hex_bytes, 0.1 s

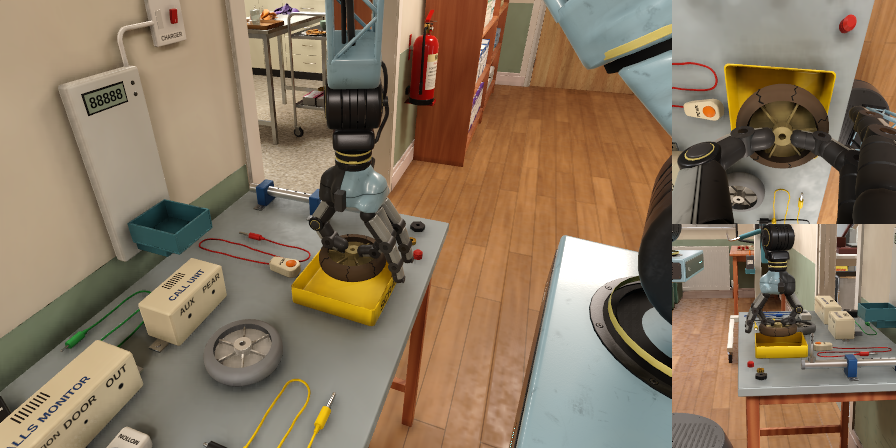R 25 473 659, 1 100 0, 92 -1 -40, 18, tips 0 -23 158, 30 94 177, 0 18 160, -30 95 176. Camera 563, -1 53 85, 100 2 0

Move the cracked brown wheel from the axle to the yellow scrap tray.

800800805800800800FA9800800800800800800800800800800800800
